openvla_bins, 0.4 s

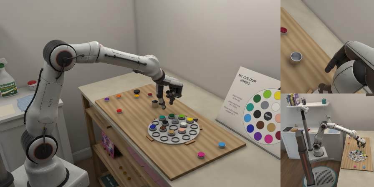R 140 52 1514, 7 89 44, 70 -36 62, 20, tips 21 37 176, 21 96 177, 9 61 97, -14 57 86, -31 57 76. Base. Camera 805, -7 -90 -44

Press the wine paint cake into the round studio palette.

103 100 188 127 126 128 40 128 128 129 128 129 129 128 128 130 128 128 130 129 128 131 128 128 128
